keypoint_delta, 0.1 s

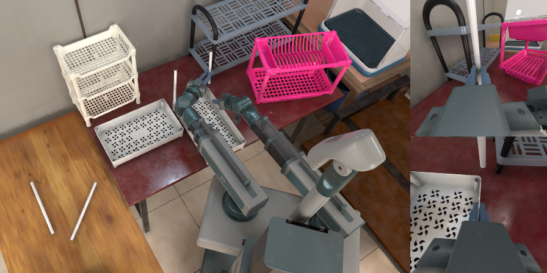R 175 1421 1055, -38 71 59, 86 5 50, 2. L 131 1279 1102, 47 12 87, 88 0 -47, 10. Camera 2214, 8 85 51, 100 -9 0

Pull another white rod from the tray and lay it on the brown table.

R500499500504501502496501498 L495500484492501505509501495
